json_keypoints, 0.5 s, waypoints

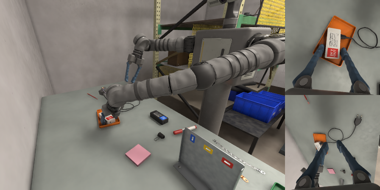R 510 -269 186, 34 -1 -94, -94 -7 -34, 31. L 696 -116 28, 10 -59 -80, -97 -24 6, 62. Camera 779 534 450, -37 -83 -41, -91 41 -1
{"right": {"points": [469.1, -267.8, 298.8, 534.2, -267.7, 194.8, 486.4, -271.2, 177.4]}, "left": {"points": [684.2, -45.0, 123.5, 656.0, -126.4, 30.3, 735.6, -106.2, 25.0]}}

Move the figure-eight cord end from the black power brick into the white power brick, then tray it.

{"left": {"points": [655.1, -37.3, 196.7, 635.9, -110.9, 95.1, 714.6, -86.7, 96.1]}}
